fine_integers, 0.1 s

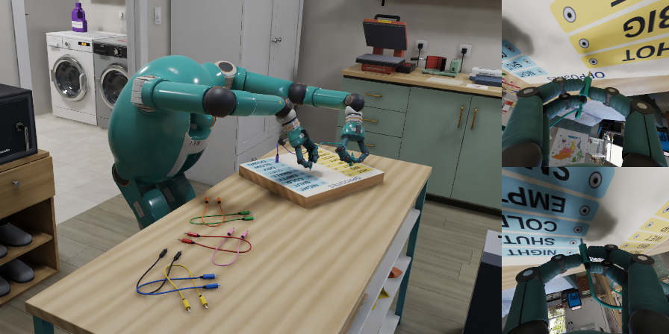R 588 43 93, 51 19 -84, -4 98 20, 4, tips 0 -13 130, 12 10 131, -12 6 130. L 698 146 94, 24 -54 -81, 75 64 -20, 2, tips 0 12 130, 12 -10 132, -12 -5 129. Base. Camera 1199 -1539 705, -45 82 -35, 87 49 6
58840,4307,9285,229,25920,2692,382,0,-1278,13008,1151,983,13127,-1151,645,13046,69816,14648,9398,10212,24096,-5802,217,0,1187,12985,1152,-1007,13166,-1151,-473,12944,0,0,0

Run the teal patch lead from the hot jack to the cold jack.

58771,4230,8188,277,25827,2473,0,0,-609,12652,1151,-13,12443,-1151,519,13004,69827,14790,8294,10212,24212,-5860,0,0,660,12627,1151,-317,12796,-1151,-298,12880,5,0,0
